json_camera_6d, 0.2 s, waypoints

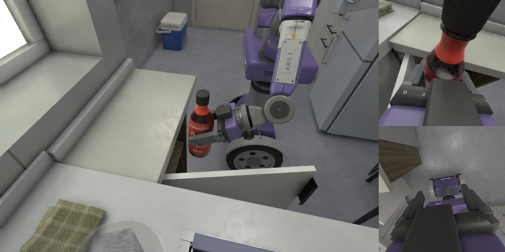R 6 -587 919, 0 70 71, 13 -71 70, 94. L 17 10 603, -90 23 36, 10 -71 70, 73. Camera 1266, 0 -70 -71
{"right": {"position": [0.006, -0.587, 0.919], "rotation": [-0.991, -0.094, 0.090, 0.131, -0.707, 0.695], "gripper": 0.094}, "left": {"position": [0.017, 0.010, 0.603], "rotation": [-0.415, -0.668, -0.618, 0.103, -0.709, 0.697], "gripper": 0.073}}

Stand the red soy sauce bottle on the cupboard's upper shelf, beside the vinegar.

{"right": {"position": [0.006, -0.587, 0.919], "rotation": [-0.991, -0.095, 0.090, 0.131, -0.707, 0.695], "gripper": 0.094}, "left": {"position": [0.018, 0.042, 0.646], "rotation": [-0.416, -0.665, -0.621, 0.092, -0.710, 0.699], "gripper": 0.063}}
